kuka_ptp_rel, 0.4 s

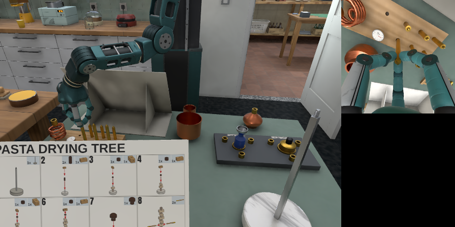R joints 52 8 84 -33 -68 -124, 280 -341 122, -1 0 -100, 21 98 0, 5, tips 0 -12 150, 10 6 150, -9 5 150. Torso joints 836. Base. Camera 935 -8 550, -86 -2 -51, -2 100 -1

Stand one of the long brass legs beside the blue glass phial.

PTP_REL {A1 -3.57, A2 -0.47, A3 15.67, A4 4.46, A5 -10.36, A6 -12.72}
GRIP(14.4)
